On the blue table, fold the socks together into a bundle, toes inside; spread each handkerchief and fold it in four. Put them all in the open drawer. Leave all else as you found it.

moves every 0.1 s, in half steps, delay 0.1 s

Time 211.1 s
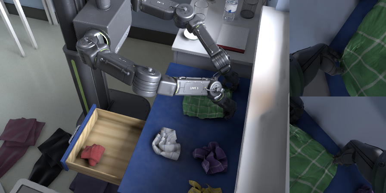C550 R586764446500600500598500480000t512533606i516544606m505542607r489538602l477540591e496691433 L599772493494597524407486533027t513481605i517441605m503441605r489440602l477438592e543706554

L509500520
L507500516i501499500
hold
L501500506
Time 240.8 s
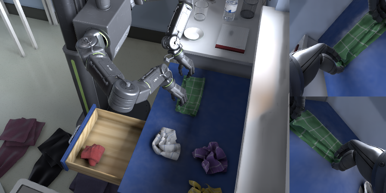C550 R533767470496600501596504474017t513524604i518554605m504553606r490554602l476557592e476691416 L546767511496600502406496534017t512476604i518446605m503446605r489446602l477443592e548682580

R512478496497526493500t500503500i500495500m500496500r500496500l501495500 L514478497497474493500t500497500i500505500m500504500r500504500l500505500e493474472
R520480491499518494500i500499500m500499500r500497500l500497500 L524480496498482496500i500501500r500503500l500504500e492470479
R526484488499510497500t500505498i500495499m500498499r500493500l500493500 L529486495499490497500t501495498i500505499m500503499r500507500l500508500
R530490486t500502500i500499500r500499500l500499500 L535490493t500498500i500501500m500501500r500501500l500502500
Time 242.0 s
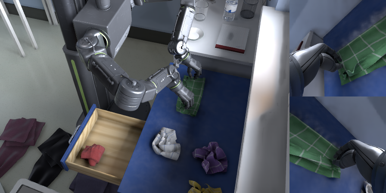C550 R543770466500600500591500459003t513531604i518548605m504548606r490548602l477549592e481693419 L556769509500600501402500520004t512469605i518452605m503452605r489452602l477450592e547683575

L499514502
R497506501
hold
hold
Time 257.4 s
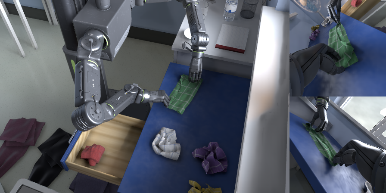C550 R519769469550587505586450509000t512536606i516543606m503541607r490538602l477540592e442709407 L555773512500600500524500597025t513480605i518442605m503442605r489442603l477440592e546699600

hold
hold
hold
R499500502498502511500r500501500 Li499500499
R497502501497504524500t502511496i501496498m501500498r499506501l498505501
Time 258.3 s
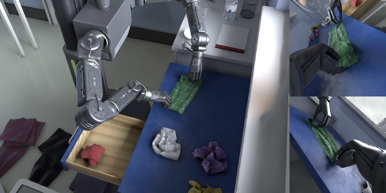C550 R518771469533594503594467506012t513528605i518553606m503553606r489553603l475556593e445707407 L555773512500600500524500597025t513480605i517442605m503442605r489442603l477440592e546699600

R493500503496506540500t500493500i500505500m500505500r500506499l501505499 Li501500500
R493500503496504540500t500498500
R494498501498506538500r500503500
R494498501498506538500e547462508 Li500499500
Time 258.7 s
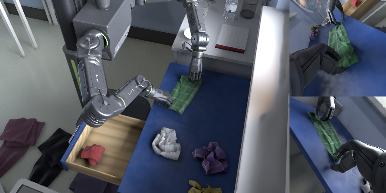C550 R516771469512599501599488504031t513517604i518561606m503561605r489561602l476563592e452702407 L555773512500600500524500597025t513480605i518443605m503442605r489442603l477440592e546699600

R492498502497504531500
R492500502498502522500
R490502501499502513500 Lm500501500
R490502501
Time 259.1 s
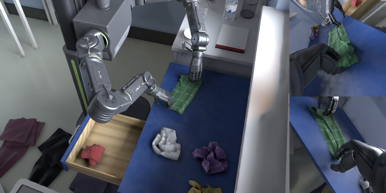C550 R515772469495600500600505502031t513517604i518561606m503561605r489561602l476563592e458697408 L555773512500600500524500597025t513480605i518442605m503442605r489442603l477440592e546699600

R488502500
R488502500
hold
R494502501
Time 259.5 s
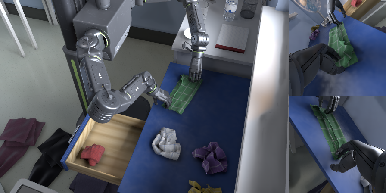C550 R513772469493600500600507501031t513517604i518561606m503561605r489561602l476563592e458697408 L555773512500600500524500597025t513480605i518442605m503442605r489442603l477440592e546699600

hold
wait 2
R499484502 Lm500499500
R498466499
R500440496501498498500
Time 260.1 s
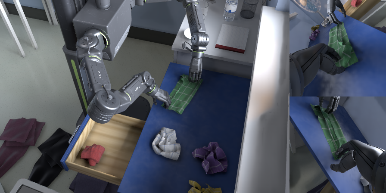C550 R513772469493600500600507501031t513517604i518561606m503561605r489561602l476563592e458697408 L555773512500600500524500597025t513480605i518442605m503442605r489442603l477440592e546699600

R503426488501494498500
R509428470501486494500
R517438449502480489500
R524450435503474488500
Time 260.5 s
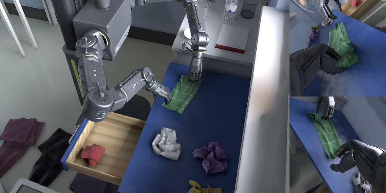C550 R513761467494600500600506504031t513517604i518561606m503561605r489561602l476563592e452692407 L555773512500600500524500597025t513480605i518442605m503442605r489442603l477440592e546699600

R526460427504470486500
R526468424502468485500e419514497
R524472423502468485500
R523474425502468485500
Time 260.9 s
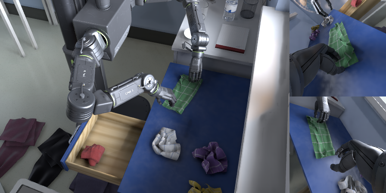C550 R517754456501600501598499520031t513517604i518561606m503561605r489561602l476563592e437691406 L555773512500600500524500597025t513480605i518442605m503442605r489442603l477440592e546699600

R519476427504468486500
R517478431503466488500
R516478432503466488500
R514480436505466489500
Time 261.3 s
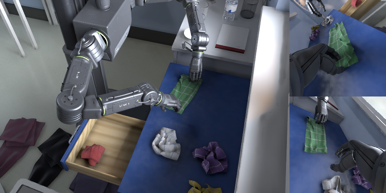C550 R521751444508600504592491537031t513517604i518561606m503561605r489561602l476563592e429693406 L555773512500600500524500597025t513480605i518442605m503442605r489442603l477440592e546699600

R512482439505468489500
R507486450504472490500
R506490464502478492500
R503494480
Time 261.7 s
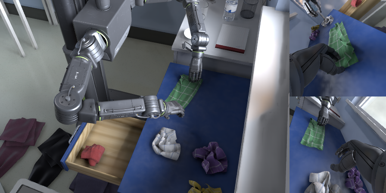C550 R523748434513599509583485553031t513517604i518561606m503561605r489561602l476563592e427694406 L555773512500600500524500597025t513480605i518442605m503442605r489442603l477440592e546699600

R501496491501494498500
hold
R499498502
hold
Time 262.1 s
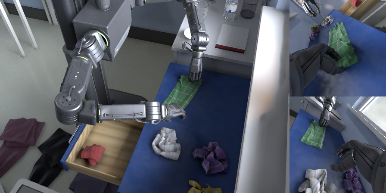C550 R524747431514598510580483558031t513517604i518561606m503561605r489561602l476563592e428694406 L555773512500600500524500597025t513480605i518442605m503442605r489442603l477440592e546699600

hold
R500500507499506502500t500506500i500493500m500494500r500494500l500495500 L499496502502502501500
R501502514498514503500t500511500i500488500m500488500r500489500l500489500 L499490502
R504506524497524505500t500512500i500488500m500488500r500488500l501488500 L500484500503502499500
R504508531494530506500t500505500m500494499r500495500l501494500 L500478500503502499500
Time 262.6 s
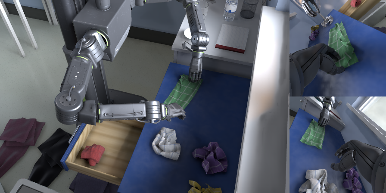C550 R524748431513599510582484555021t513522604i518556606m503556606r489556602l476559592e428694406 L555773512500600500525500597025t513480605i518442605m503442605r489442603l477440592e546699600

R506510536493534507500t500504500m500497499r500497500l501496500 L499478502504504498500
R507510542496536507500t500501499i500498499 L497478501
R509510543496536507500t500506498i500496498m500497499 L497482501503504499500
R509510546498538508500t500501500i500500499m500501501r500499500e539484498 L497484498504504500500
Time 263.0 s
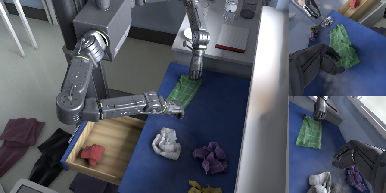C550 R525749436510599504591489540007t513529604i518548606m503549605r489550602l477551592e430693406 L555769512501600502527498596025t513480605i518442605m503442605r489442603l477440592e547697600

R508512547498538508500t500505499i500498499m500499500e548482499 L495486490506506499500
R510512548499538506500t501508497i500496499m500499499 L489488477
R511512551499538506500t501512495i500494498m500497498 L481490462504506498500
R511512554500538507500t500497501i500503501m500501500 L475492449506506499500
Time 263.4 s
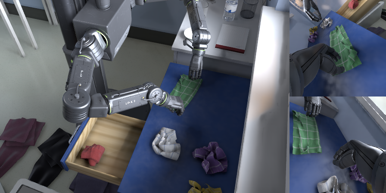C550 R527752444506600501598494520000t513534603i518545604m503548605r489549602l477550592e436691406 L554767510501600505529495596025t513480605i518442605m503442605r489442603l477440592e547695597

R513512555500538507500t500497502i500502501m500501501 L471492440
R511514554500538507500 L468492433504504498500
R511516554500538504500t501505499i500498499m500498500 L466492432e505492428
R510520553500538504500t500497501i500502501m500500501e587498518 L467494435503504499500e500490432
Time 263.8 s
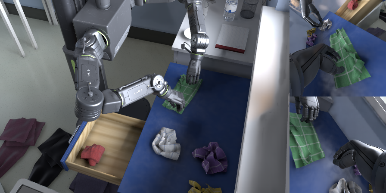C550 R529754452502600500600498499001t513533604i518547605m503548605r489549602l477550592e448690406 L550766501502600507532492594025t513480605i518442605m503442605r489442603l477440592e548694588

R511522551501538503500i500502501 L472498443
R510526548500538500500 L474504451
R510532544501538498500m500501500 L477510458
R507540542501538498500 L478518463
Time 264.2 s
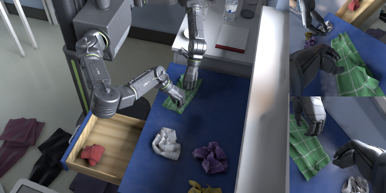C550 R530758460500600500597500478004t513531604i518548606m503548606r489549602l477550592e462690410 L546766491502600509534491594025t513480605i518442605m503442605r489442603l477440592e548693577

R507554535500530500500 L483526473
R504564528500520500500e558538528 L489534484e499514483
R502562520 L495532492
R498550511 L497528498
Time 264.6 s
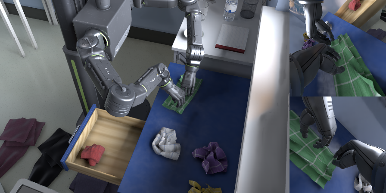C550 R532766466500600500592500460005t513530604i518548606m503548605r489549602l477550592e473696414 L543769486502600509533491594025t513480605i518442605m503442605r489442603l477440592e548695572

R497530505 L496516500
hold
hold
R499500502
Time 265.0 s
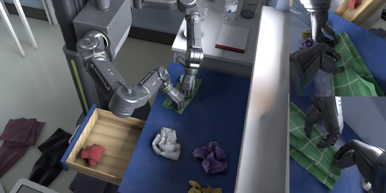C550 R532773467500600500591500459005t513530605i518548606m503548605r489549602l477550592e475699416 L542773485502600508533491594024t513480605i518443605m503442605r489442603l477440592e548697570

Lm500500501
hold
R496498502 L500504504501500498500
R493498503
R487498506 Li500498501m500499501
R483500508 Lm500498501
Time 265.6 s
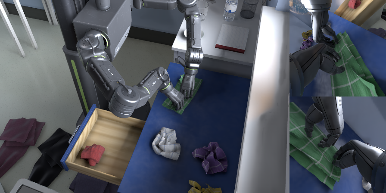C550 R532773467500600500591500459005t513530605i518548606m503548605r489549602l477550592e475699416 L542773485503600508533492594024t513480605i518443605m503443605r489442603l477440592e548696570

R479500511 Li500498501
R478500510
R475498510
R476498509 Li500497500m500498500
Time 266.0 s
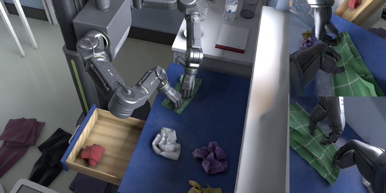C550 R529773469500600500591500459005t513530605i518548606m503548605r489549602l477550592e475700416 L542773485503600508533492594024t513480605i517443605m503442605r489442603l477440592e548696570

R475498510
R475500510
R478500510e502500504 L499504502
R483500508 Li501497501
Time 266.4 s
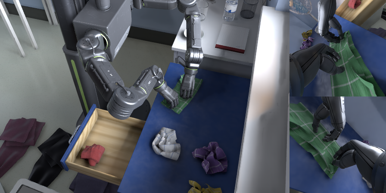C550 R525773470500600500591500459005t513530604i518548606m503548605r489549602l477550592e474701415 L542773485503600508533491594025t513480605i517442605m503442605r489442603l477440592e548696570

R487500506
hold
Li500497501m500499501
hold
